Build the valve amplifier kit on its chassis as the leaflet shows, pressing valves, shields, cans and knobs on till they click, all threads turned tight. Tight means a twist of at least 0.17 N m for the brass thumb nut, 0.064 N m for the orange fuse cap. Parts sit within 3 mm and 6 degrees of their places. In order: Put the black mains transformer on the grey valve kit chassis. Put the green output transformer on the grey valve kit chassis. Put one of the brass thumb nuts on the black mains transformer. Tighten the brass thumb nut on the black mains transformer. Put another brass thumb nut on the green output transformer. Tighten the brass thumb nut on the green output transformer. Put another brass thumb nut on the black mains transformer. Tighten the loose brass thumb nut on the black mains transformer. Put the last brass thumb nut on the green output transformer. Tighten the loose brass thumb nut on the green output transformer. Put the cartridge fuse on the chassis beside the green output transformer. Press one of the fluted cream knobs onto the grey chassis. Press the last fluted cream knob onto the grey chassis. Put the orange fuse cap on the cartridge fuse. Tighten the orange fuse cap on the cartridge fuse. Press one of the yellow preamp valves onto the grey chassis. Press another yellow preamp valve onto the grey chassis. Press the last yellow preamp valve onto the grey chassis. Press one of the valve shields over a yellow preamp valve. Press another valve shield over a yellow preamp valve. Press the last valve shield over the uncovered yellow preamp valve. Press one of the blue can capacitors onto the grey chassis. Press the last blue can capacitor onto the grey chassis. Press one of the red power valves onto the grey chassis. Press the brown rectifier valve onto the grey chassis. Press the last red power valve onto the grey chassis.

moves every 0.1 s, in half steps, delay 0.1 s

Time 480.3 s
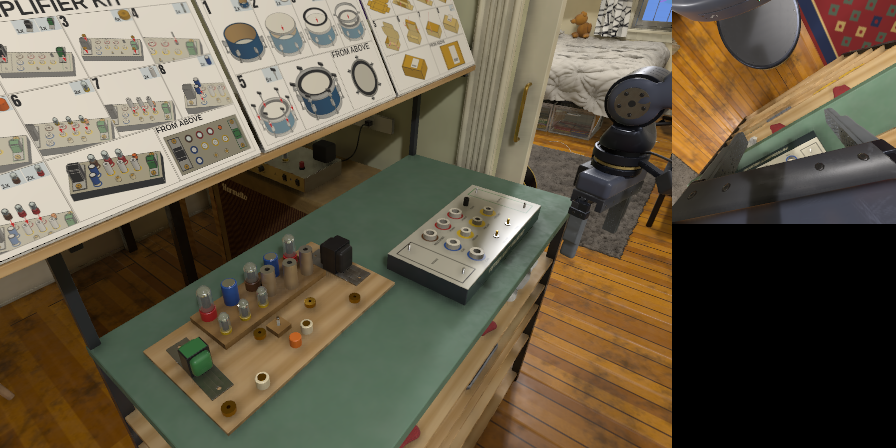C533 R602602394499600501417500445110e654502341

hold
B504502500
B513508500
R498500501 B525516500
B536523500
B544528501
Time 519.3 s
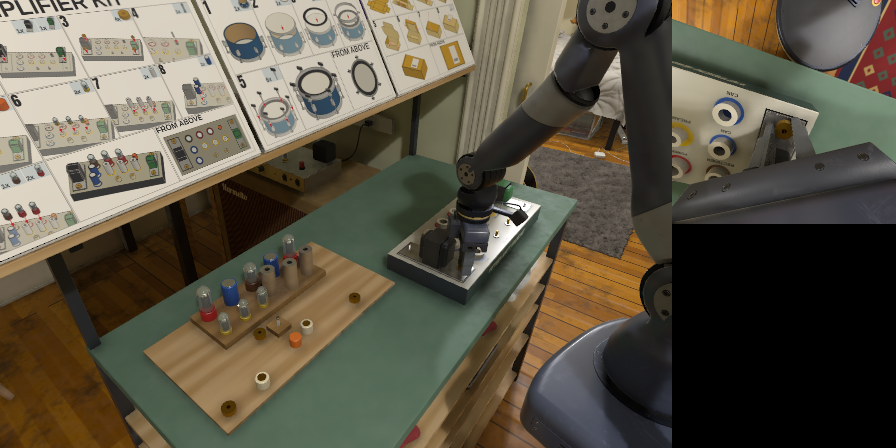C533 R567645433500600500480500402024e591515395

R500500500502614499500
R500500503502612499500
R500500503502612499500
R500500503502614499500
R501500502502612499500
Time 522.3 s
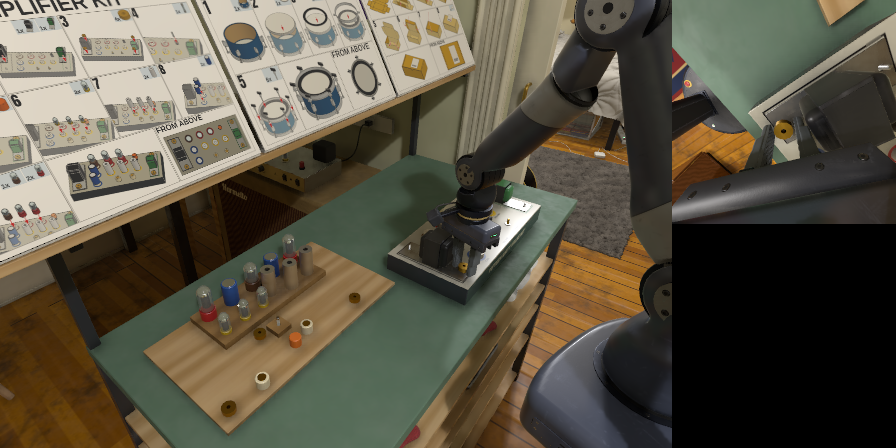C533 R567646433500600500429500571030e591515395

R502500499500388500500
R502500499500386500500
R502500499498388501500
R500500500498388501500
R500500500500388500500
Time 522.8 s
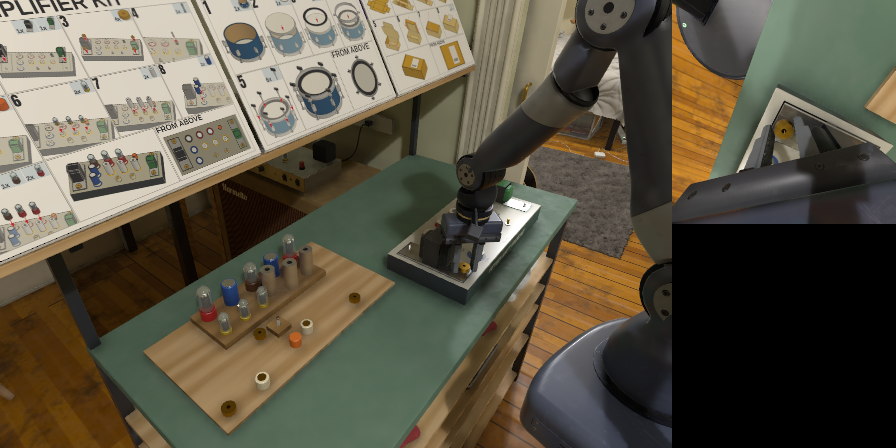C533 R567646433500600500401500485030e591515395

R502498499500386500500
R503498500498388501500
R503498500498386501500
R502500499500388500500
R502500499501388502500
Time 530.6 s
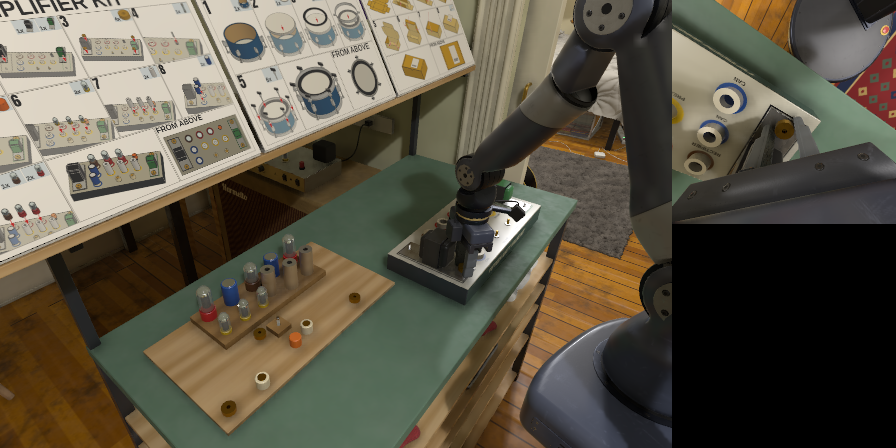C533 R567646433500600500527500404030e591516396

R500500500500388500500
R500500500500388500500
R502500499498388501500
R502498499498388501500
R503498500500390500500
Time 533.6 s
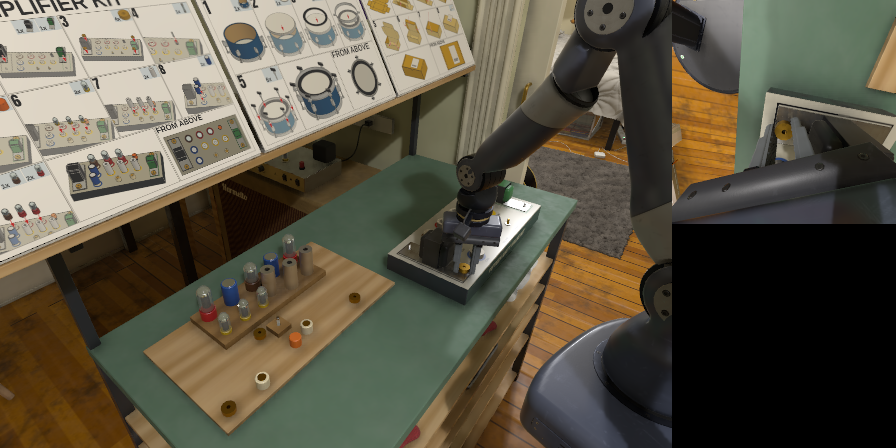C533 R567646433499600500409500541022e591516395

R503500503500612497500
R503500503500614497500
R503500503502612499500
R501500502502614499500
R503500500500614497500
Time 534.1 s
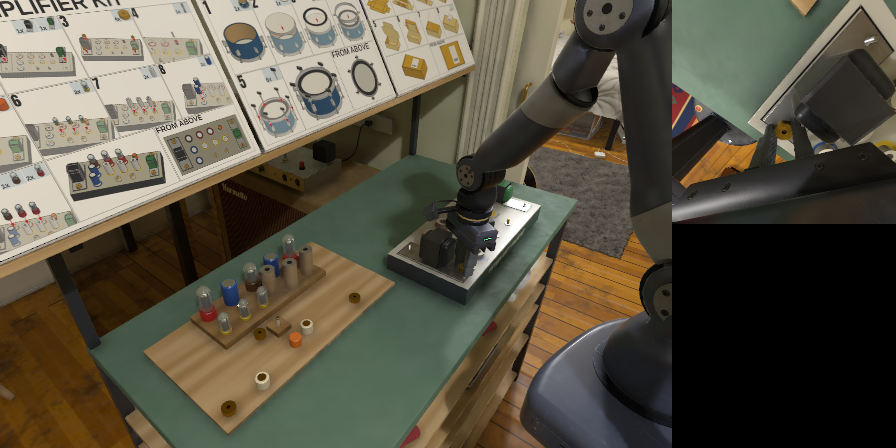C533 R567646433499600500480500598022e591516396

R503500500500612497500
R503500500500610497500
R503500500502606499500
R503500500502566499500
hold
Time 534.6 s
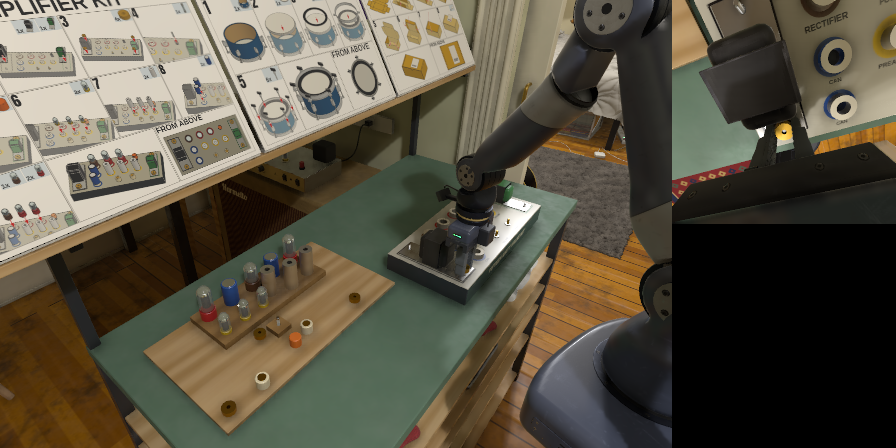C533 R567646433499600500573501568022e591516396

hold
hold
R503500500500454500510
R503500500500406500508
R502500499500388500500
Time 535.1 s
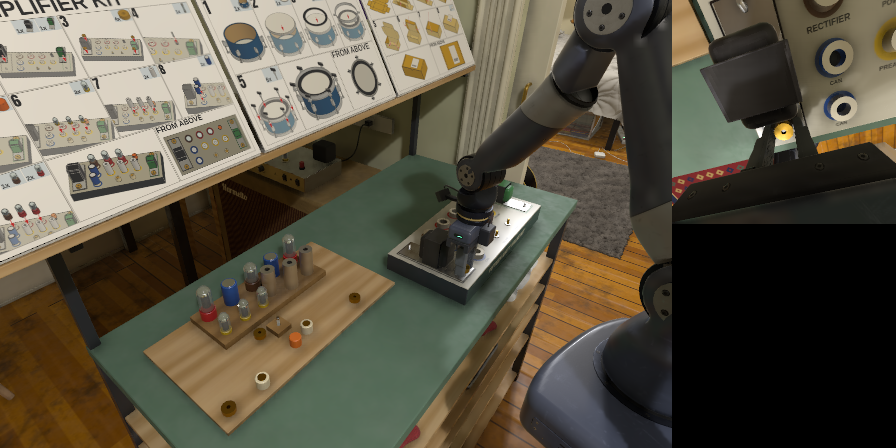C533 R567647433499600500557501582032e591516396

R502500499500386500500
R500498500500388500500
R500498500500388500500
R502498499500388503500
R502500499498388501500
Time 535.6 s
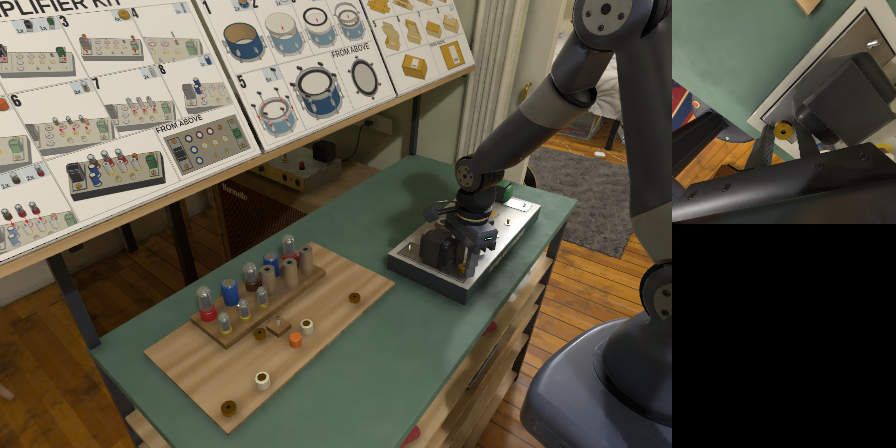C533 R567647433500600500456500590030e591516396

R503500500498388501500
R500500500498386501500
R502498499500388500500
R502498499501386502500
R502500499498386501500
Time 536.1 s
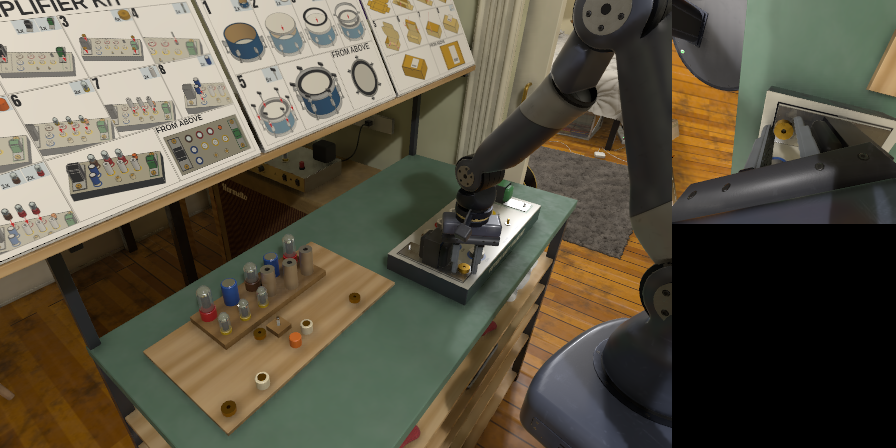C533 R567647433500600500400500507030e591516396

R501500502498388501500
R500500500500388500500
R502498499500388500500
R502498499498388501500
R503498500498386501500
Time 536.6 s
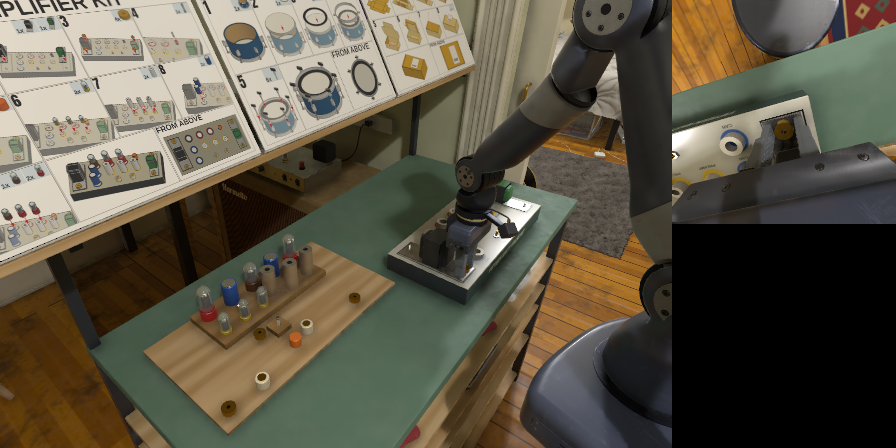C533 R567647433500600500445500417030e591516396

R502500499500386500500
R500500500501388502500
R500500500498386501500
R502498499498388501500
R502498499498388501500
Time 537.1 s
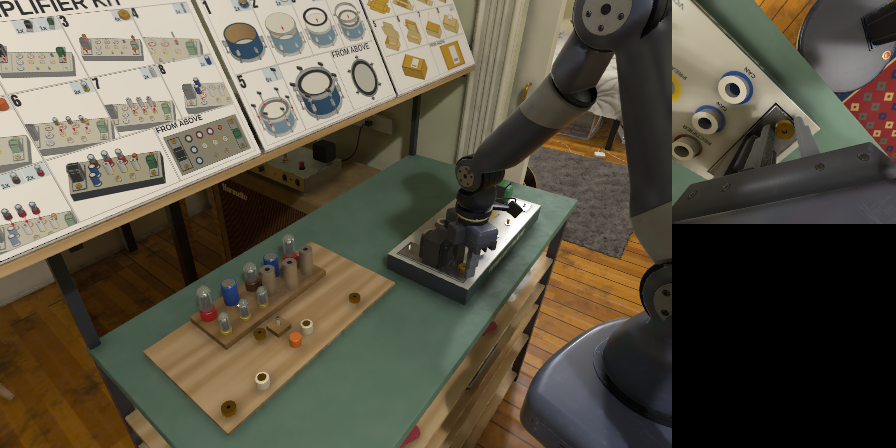C533 R567647433500600500545500411030e591516396

R502498499501386502500
R503500500501386502500
R502500499500388500500
R500500500498386501500
R500500500498394501500
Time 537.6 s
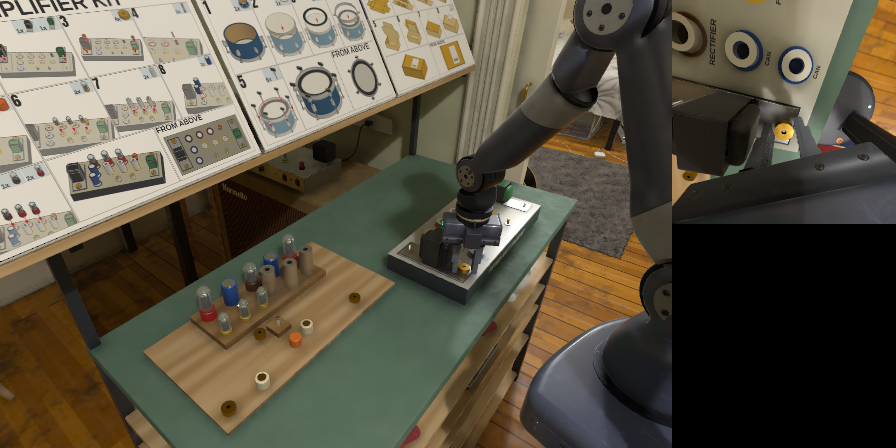C533 R567647433500600500600500496030e591516396

R503498500500436500500
R502498499500476500500
hold
hold
R501500502500548500482
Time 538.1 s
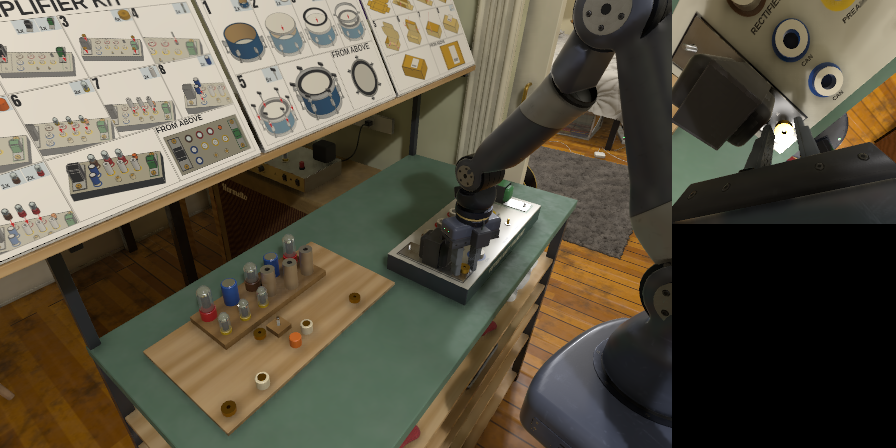C533 R567647433500600500594500535030e591516396

R502500499502594499500
R502500499502612499500
R502500499502612499500
R502500499500614500500
R500500500500612500500
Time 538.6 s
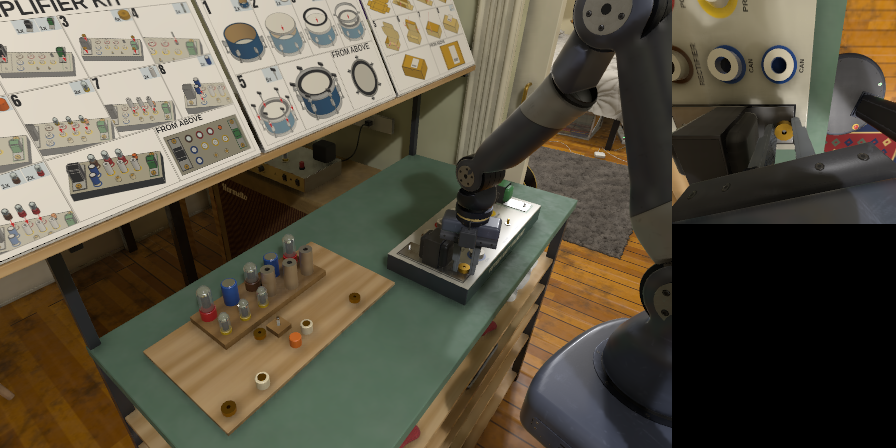C533 R567647433500600500588500452024e591516396

R500500500502614499500
R500500500502614499500
R500500500500614500500
R500500500500612500500
R500500500500612500500
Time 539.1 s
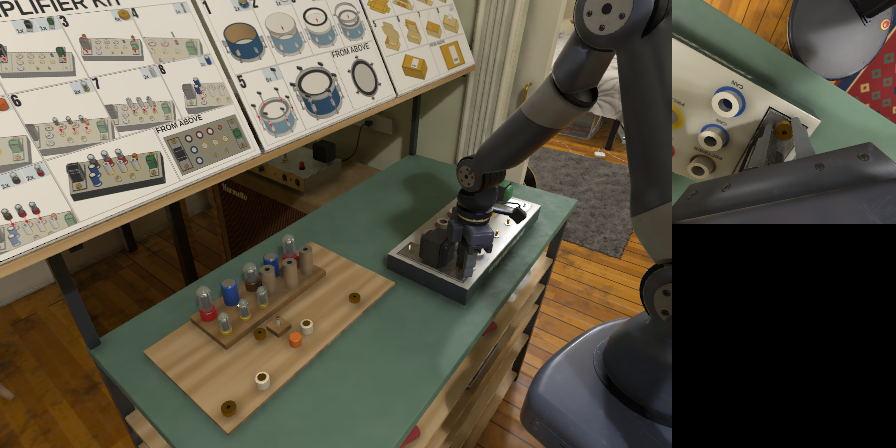C533 R567647433500600500491500400023e591516396

R498500501500614500500
R498500501500612500500
R498500501502614499500
R500500503502614499500
R500500503502612499500
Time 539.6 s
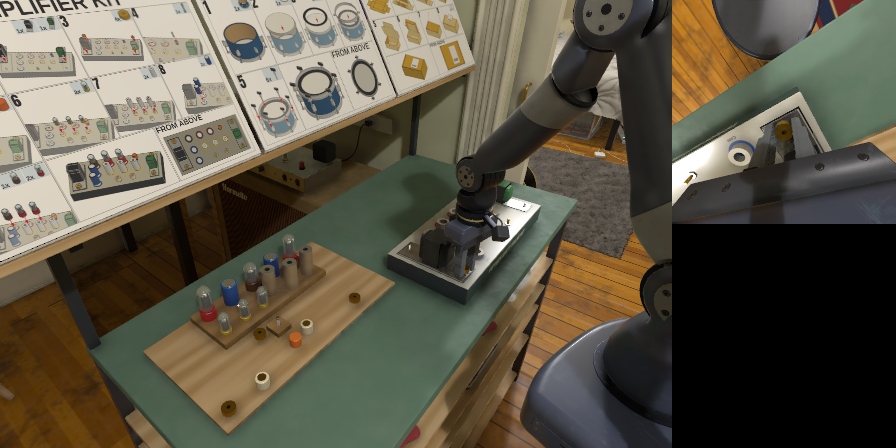C533 R567647433500600500414500450023e591516396

R501500502502612499500
R501500502502614499500
R501500502503612500500
R501500502503614500500
R500500500500612500500
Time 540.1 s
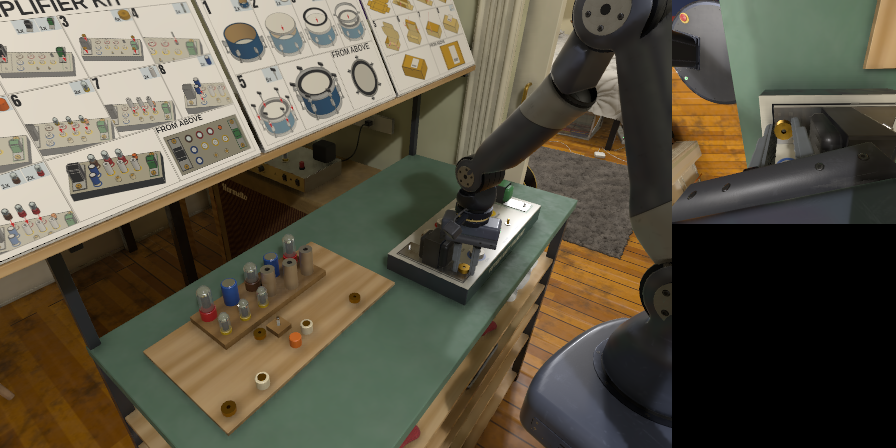C533 R567647433500600500419500559023e591516396

R500500500500612500500
R500500500502614499500
R500500500502612499500
R500500500500614500500
R500500500500612500500
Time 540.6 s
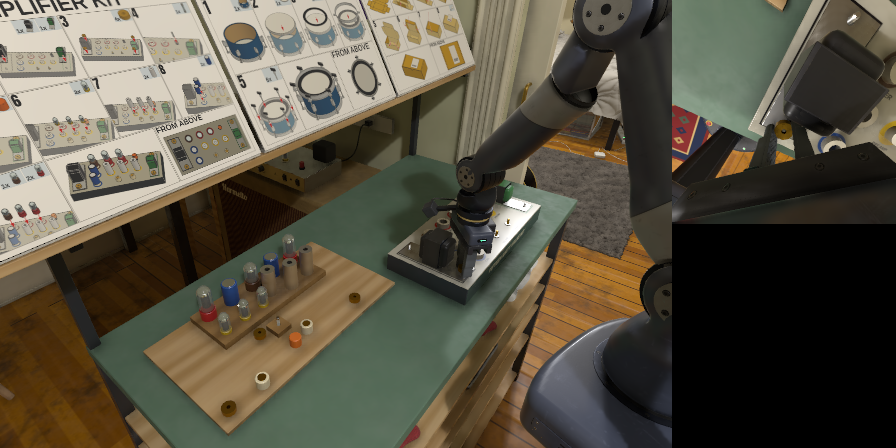C533 R567647433500600500500500600022e591516396

R500500500502612499500
R501500502502606499500
R501500502500568500500
R501500502500524500500
hold
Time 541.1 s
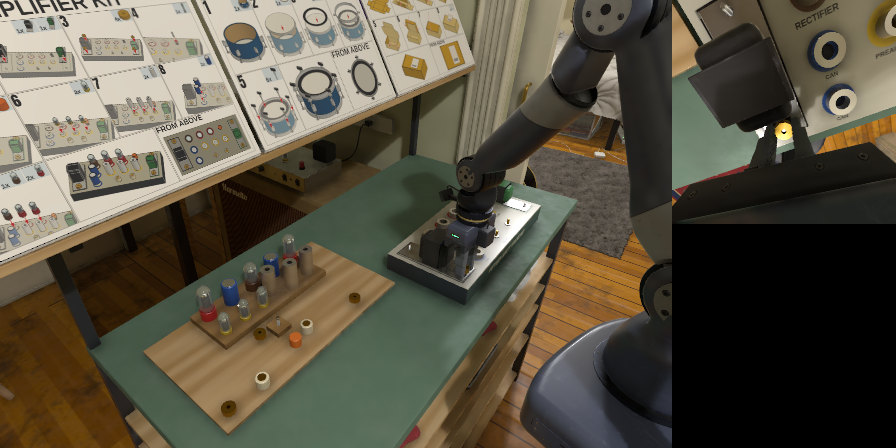C533 R567647433500600500573500568022e591516396

hold
R501500502500450500510
R501500502500402500508
R500500500498382501500
R500500500498382501500
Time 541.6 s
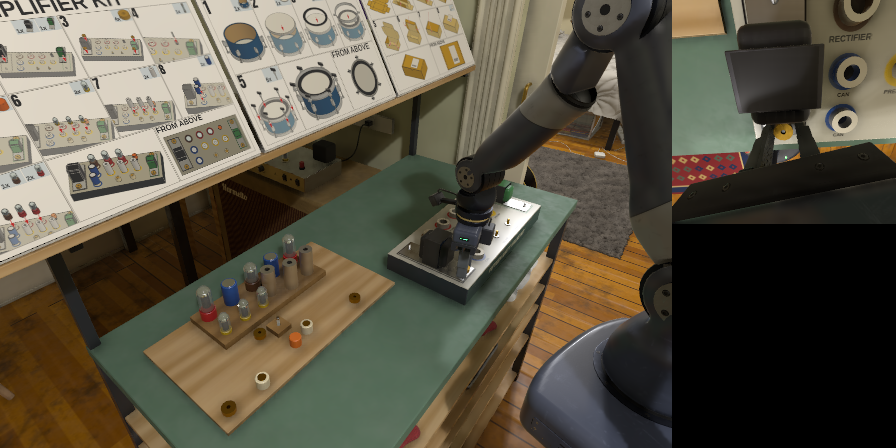C533 R567647433500600500525500597030e590516396

R502498499498384501500
R502498499500382503500
R502498499500382503500
R503500500500384500500
R502500499500384500500
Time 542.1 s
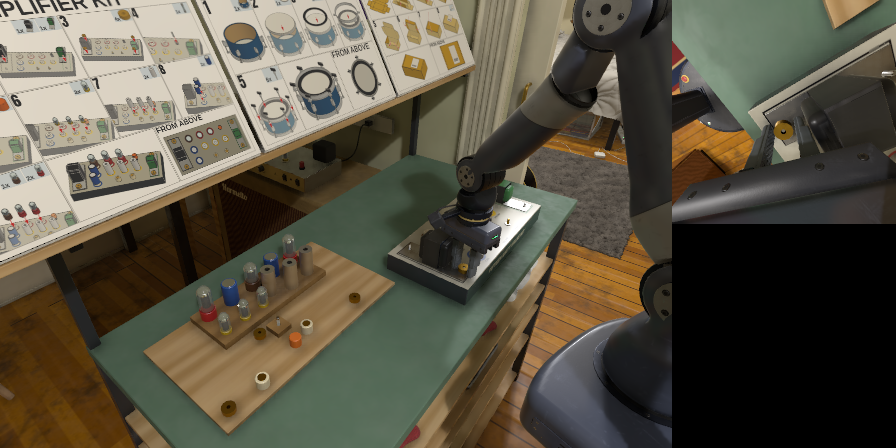C533 R567647433500600500433500574030e591516396

R500500500498382501500
R502498499498382501500
R502498499500384500500
R502500499500382500500
R500500500498382501500
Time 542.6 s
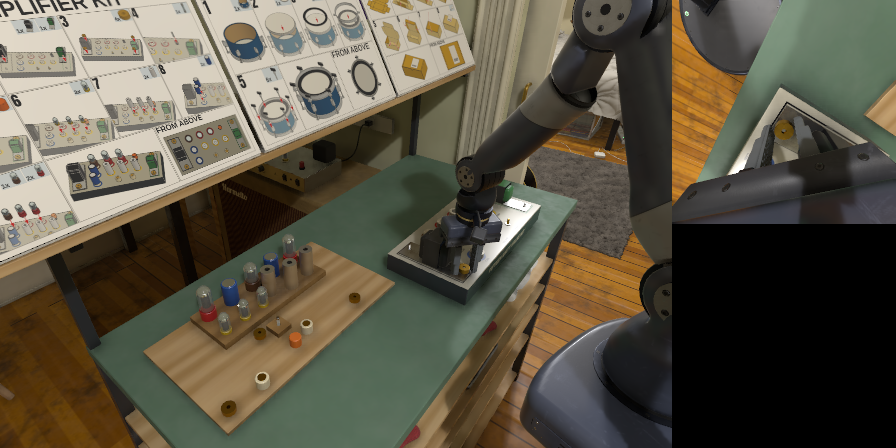C533 R567647433500600500403500475030e591516396

R501500502498382501500
R503498500498382501500
R502498499501380502500
R502498499501380502500
R502500499500384500500
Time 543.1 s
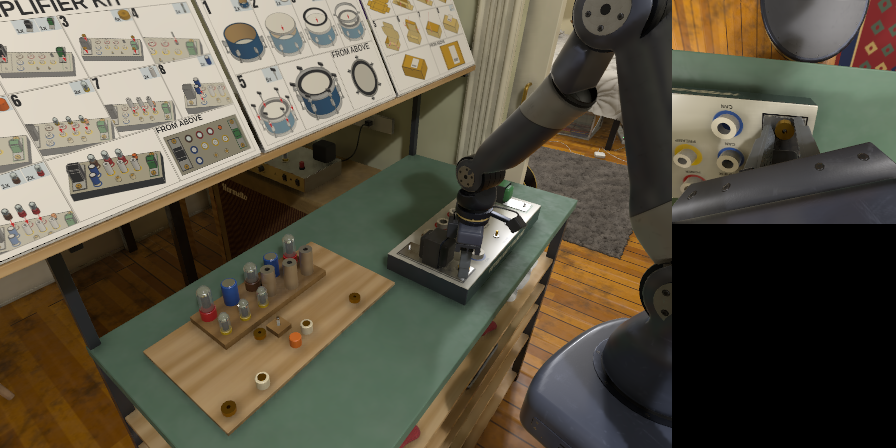C533 R567647433500600500479500402030e591516396

R502500499498382501500
R500500500498380501500
R500498500500390500500
R502498499500432500500
R502500499500474500500
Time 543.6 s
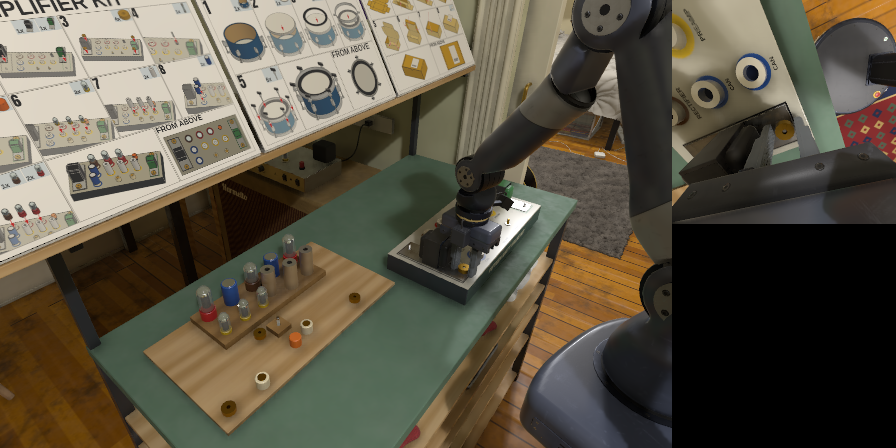C533 R567647433500600500573500432030e591516396

hold
hold
R503498500500548500482
R503498500500596500500
R500498500502616499500
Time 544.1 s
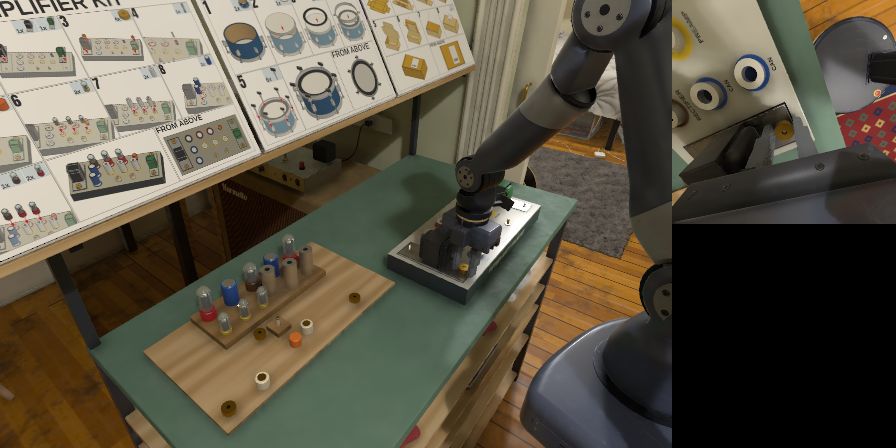C533 R567647433500600500559500419024e591516396

R500500500502616499500
R500500500502616499500
R500500500503616500500
R498500501503616500500
R498500501500616500500
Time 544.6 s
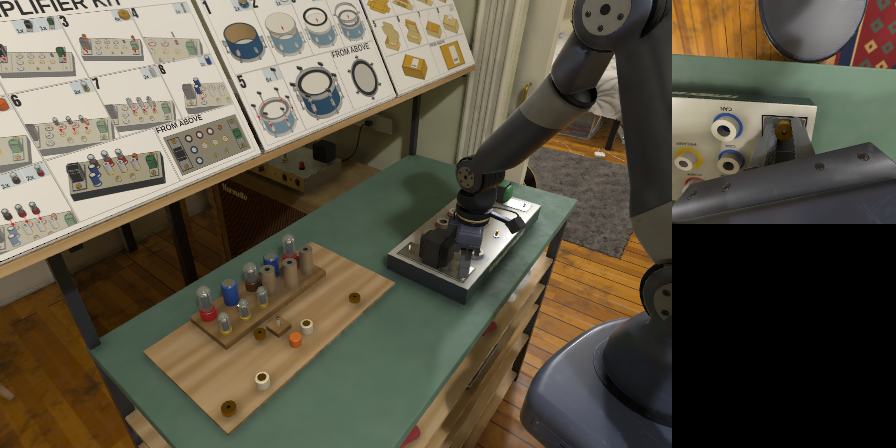C533 R567647433500600500456500410023e591516396

R500500503500616500500
R500500503502616499500
R500500503502616499500
R501500502502610499500
R501500502502582499500
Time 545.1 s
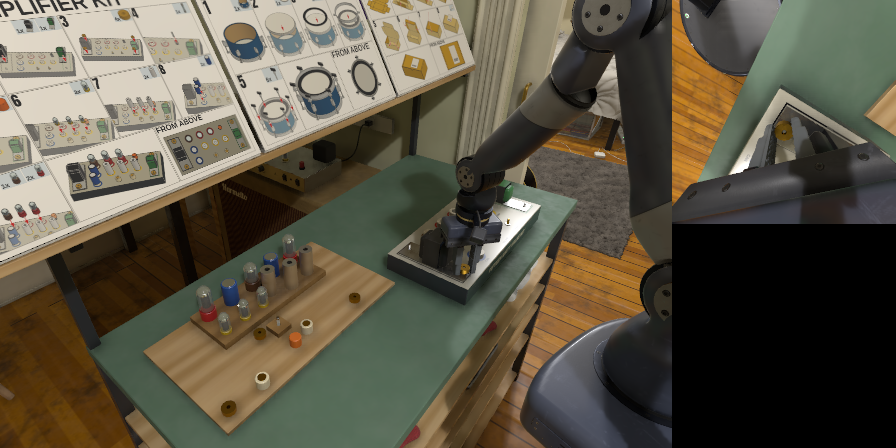C533 R567647433500600499400500496023e591516396

R501500502502550499500
R501500502502534499500
R501500502502532499500
R501500502500534500500
R501500502500532500500
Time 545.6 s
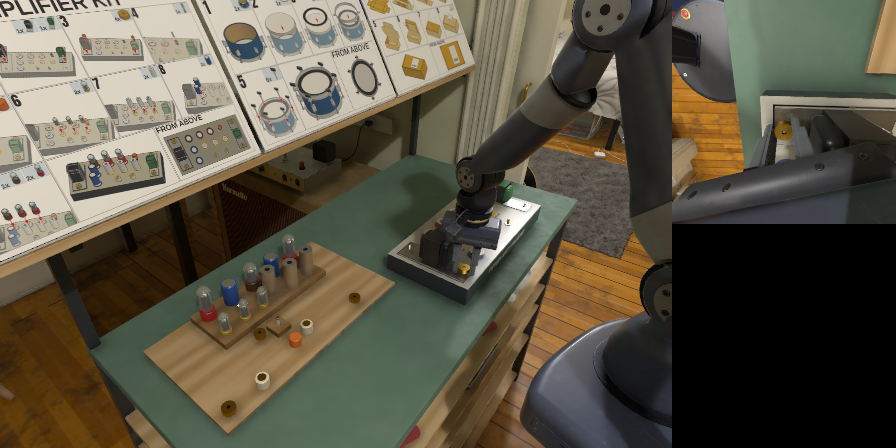C533 R567647433500600500410500543023e591516396

R501500502500532500500
R501500502502532499500
R501500502502524499500
R501500502500516500500
R501500502500514500500
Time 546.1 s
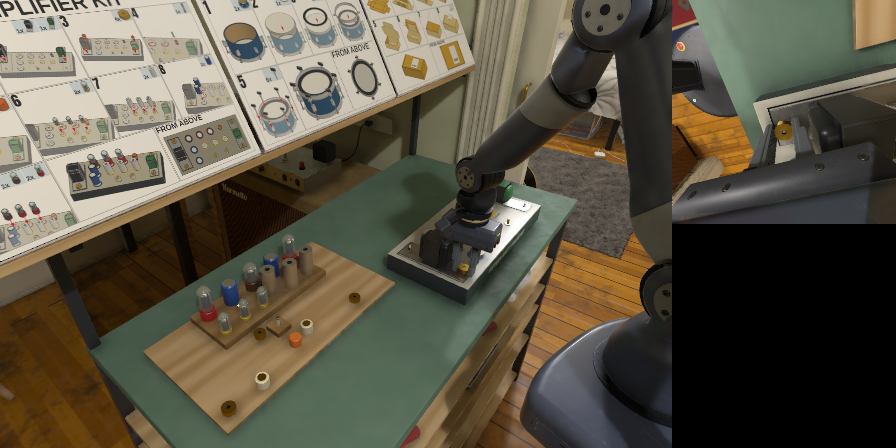C533 R567647433500600500422500563023e591516396

R501500502500512500500
R501500502500512500500
R501500502500512500500
R501500502500512500500
R502500499500498500500
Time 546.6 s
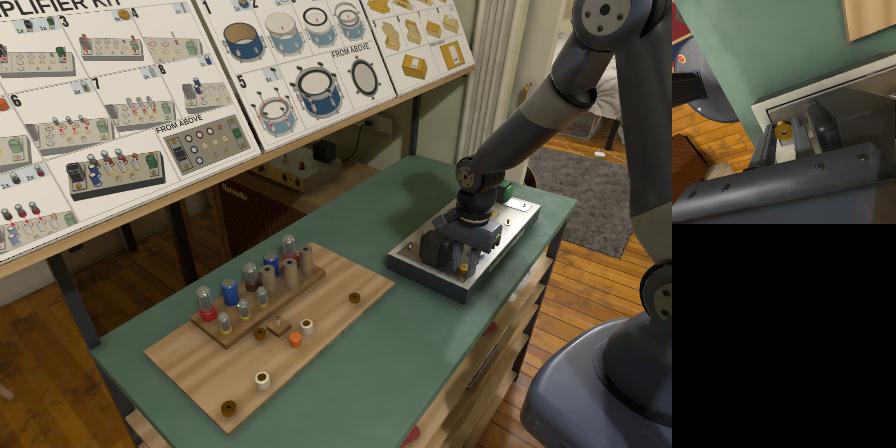C533 R567647433500600500428500569023e591516396

hold
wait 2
R500500500500500500500
R500500500500500500510
R500500500500500500507
hold
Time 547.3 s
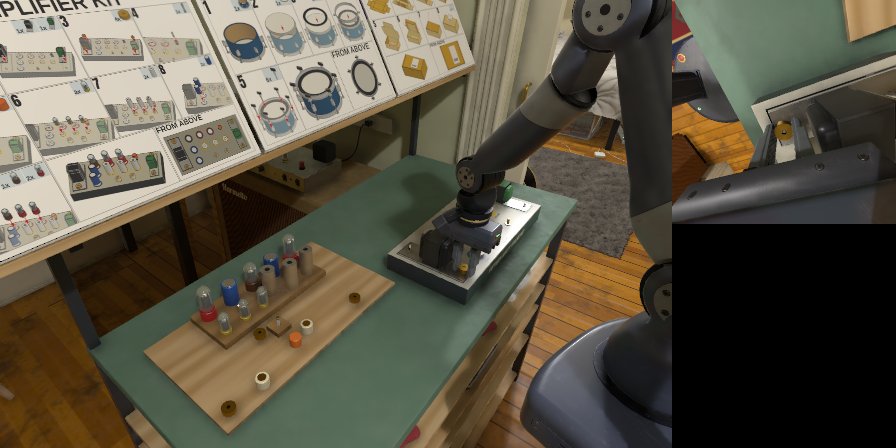C533 R567647433500600500427500568031e590516396

hold
R503498500
R503488500
R503476497
R501464486498490501500
R500456472497476503500
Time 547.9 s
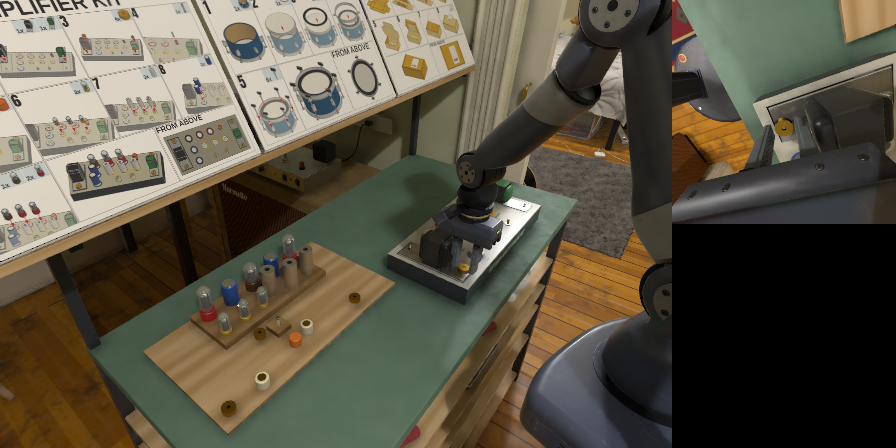C533 R567644432500600500426500568030e592515394

R488446458495450504500
R472440448493426504500
R447448453493410501500
R425460463496400501500
R405478480498398501500
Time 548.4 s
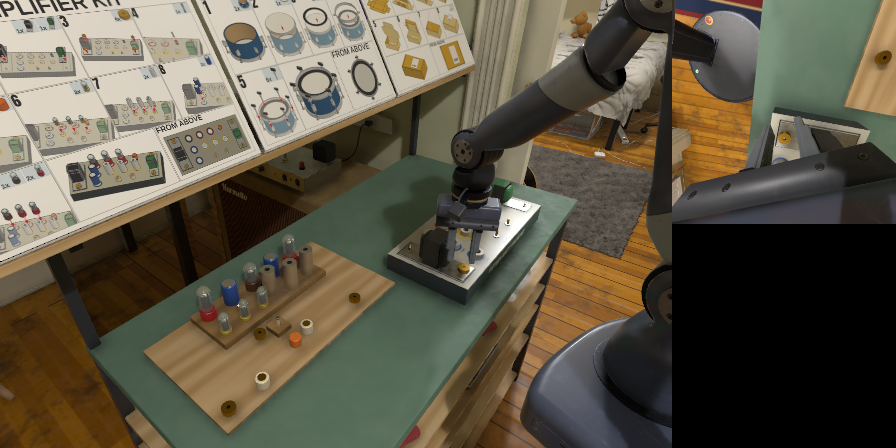C533 R558630421500600495401500512030e595508382

R394492495498398501500
R386506504501400502500
R381518511503400503500
R384534514501406504500
R389550514502414506500
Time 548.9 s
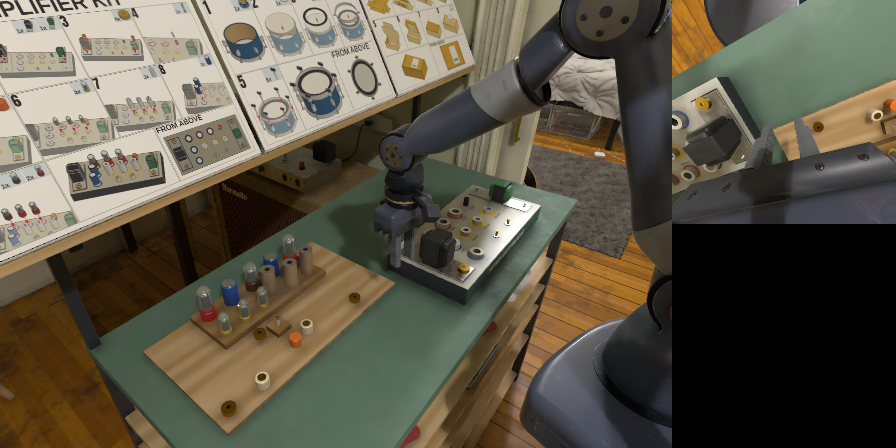C533 R528631421503600498432501427030e579515383

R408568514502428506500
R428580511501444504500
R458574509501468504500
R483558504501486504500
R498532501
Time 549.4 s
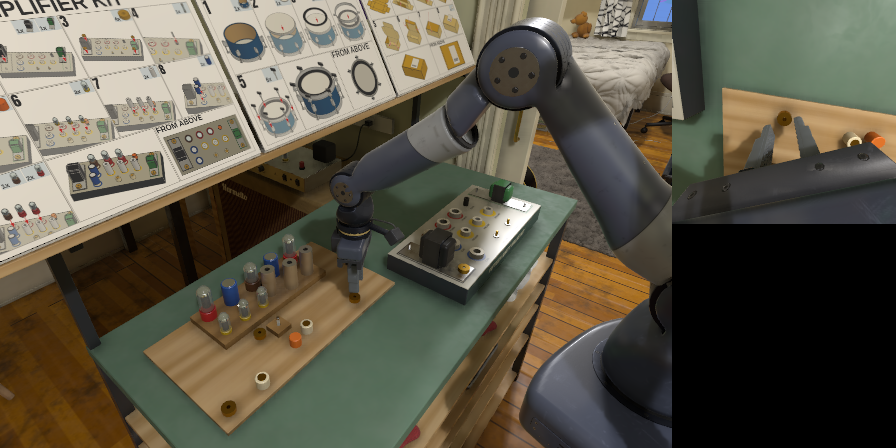C533 R508650424501600500477500403030e559533391

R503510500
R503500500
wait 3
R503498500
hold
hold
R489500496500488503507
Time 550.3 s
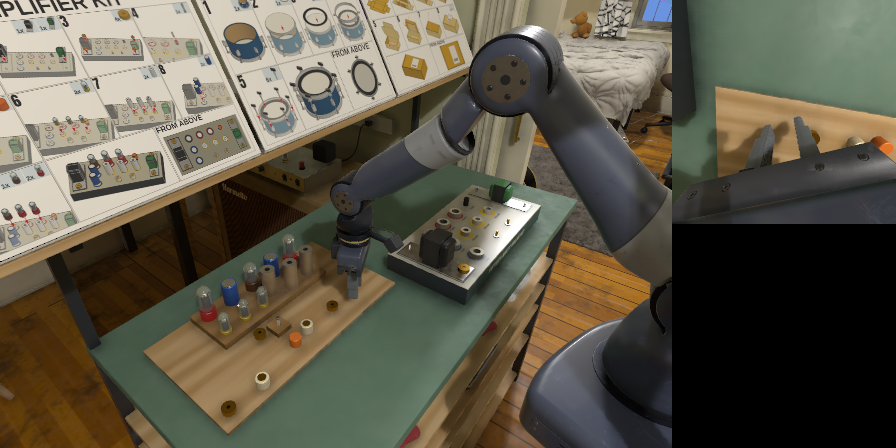C533 R508652424500600500477500403030e559533391

R474502491500474503500
R459502485500458503500
R456502482500450503500
R462496477500454500500
R476492478500466497500
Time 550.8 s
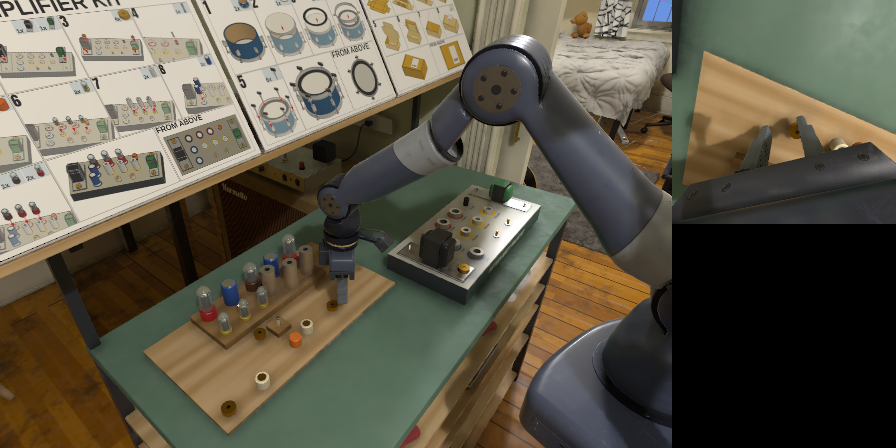C533 R500652421498600500505500400037e555536390

R488494486500482497500
hold
hold
hold
R502506499
R502516499
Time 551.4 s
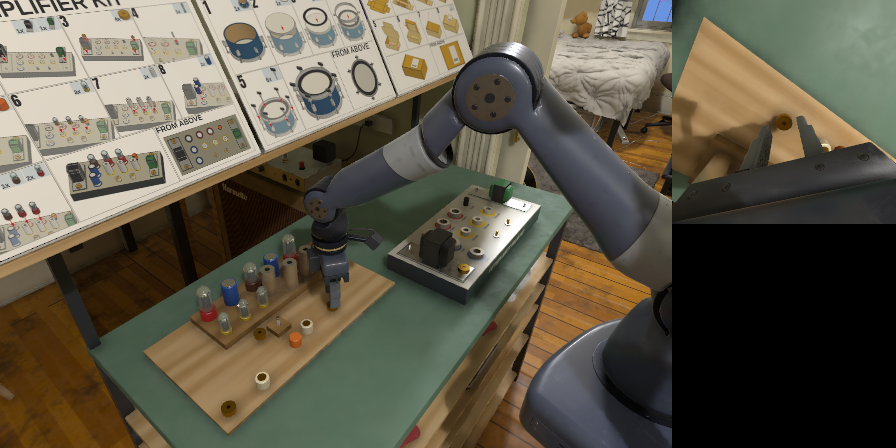C533 R497652418500600500521500402037e553537388

R502526499
R502528499
R502518499
R503504500501500502500
R503498500
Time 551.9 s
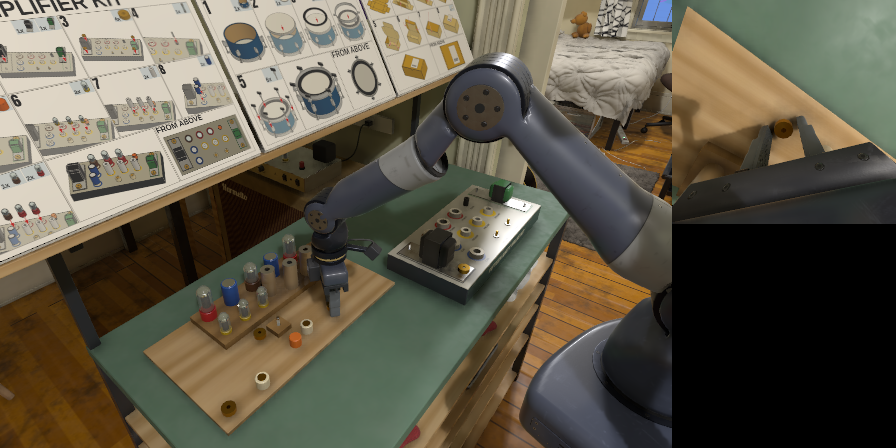C533 R496658418500600500521500402037e551541389

hold
R503498500500500500475
hold
hold
hold
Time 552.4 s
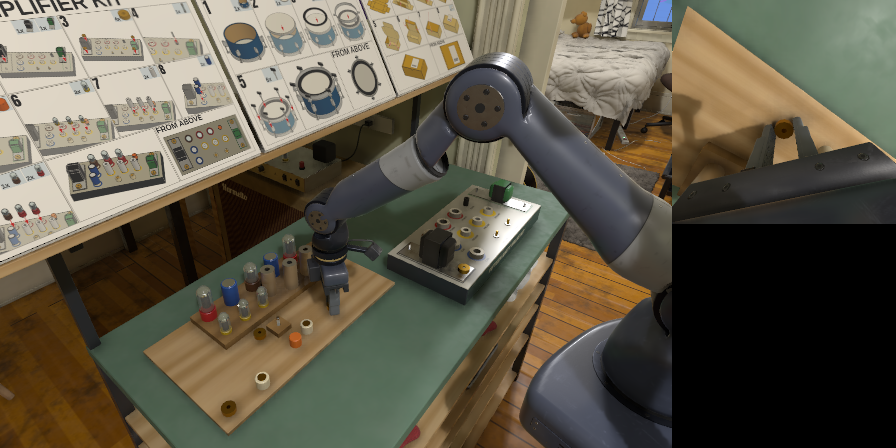C533 R497658418500600500521500402024e551541389

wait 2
R502496499
R502488499
R503478500
R503474500
R503472500
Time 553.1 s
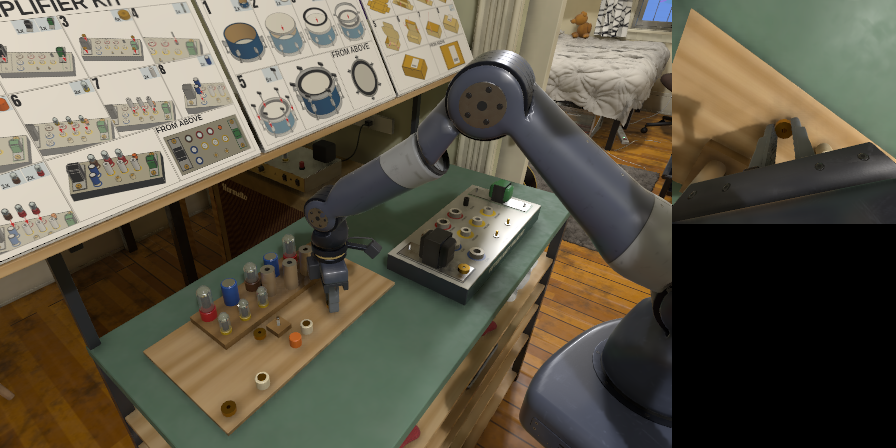C533 R497656418500600500521500402022e552540389

R502482499
hold
R503498500
hold
R505496503
R516484513
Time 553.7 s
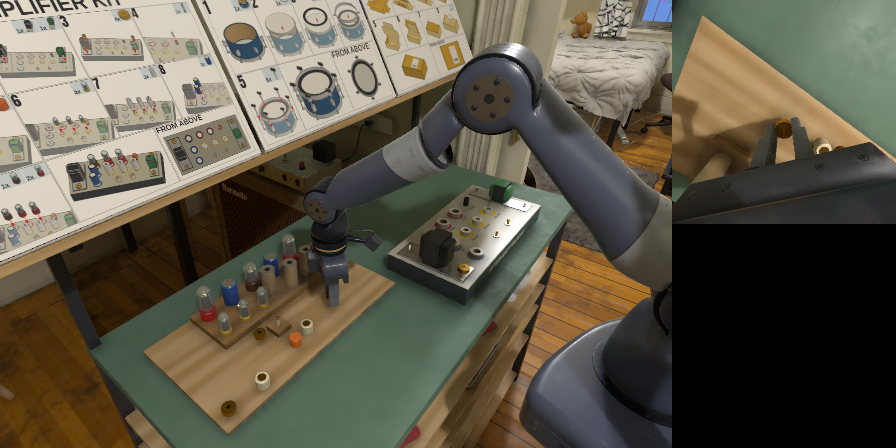C533 R497652418500600500521500402022e553538388

R533470530500498500500
R555462553500494500500
R573462572500490500500
R583464584500486500500
R590468592500484500500
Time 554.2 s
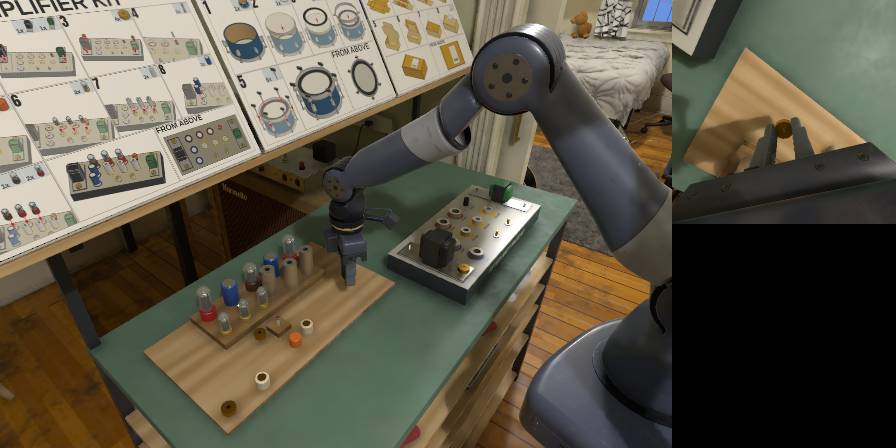C533 R507645429500600500525500403022e561532392

R591474591499484498500
R592476592500484497500
R592478592502484499500
R594480594500482500500
R592482592500482500500
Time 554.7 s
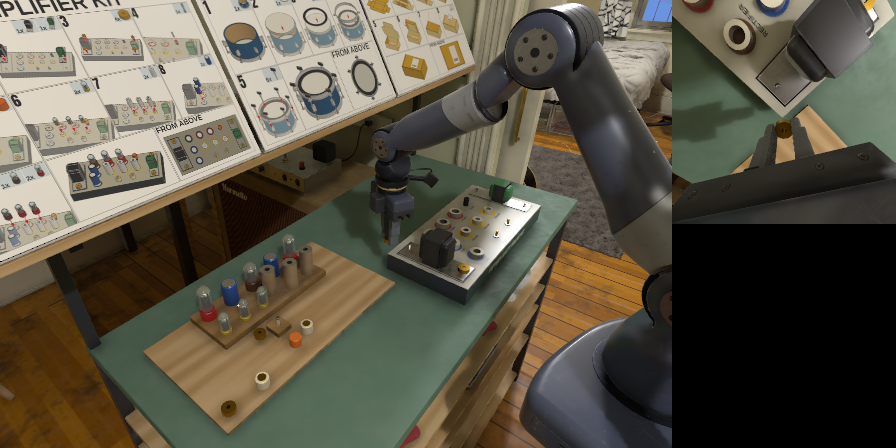C533 R532638454501600500539500408022e575528403

R591484591502482499500
R591482593502482499500
R592484595500482500500
R594486594501482502500
R592484592501484502500
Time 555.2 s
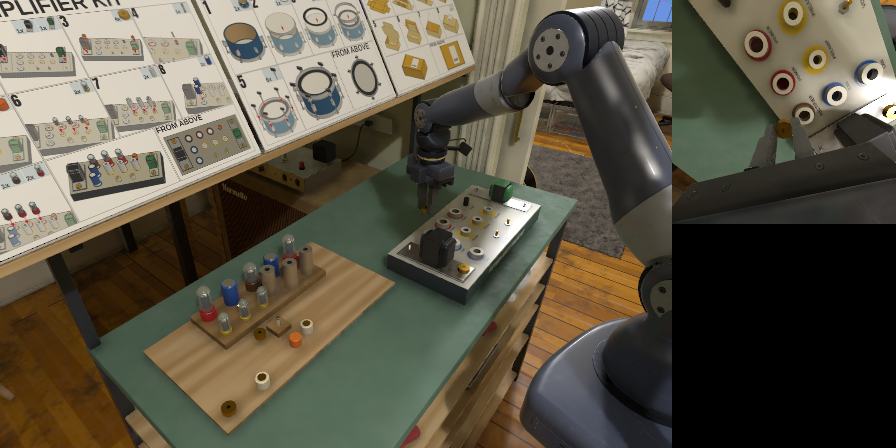C533 R557634479501600500555499416022e588531415

R591486593500484500500
R591490593500482500500
R590494592500482500500
R592498592501484502500
R586510587501484502500
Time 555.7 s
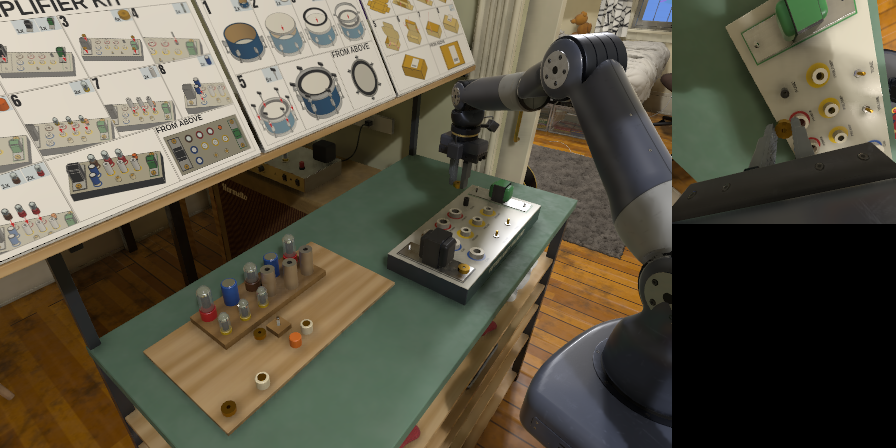C533 R582631505500600499568499426022e600543428

R579522580500486500500
R555534556502490499500
R527536529503494500500
R509524511
R504512502
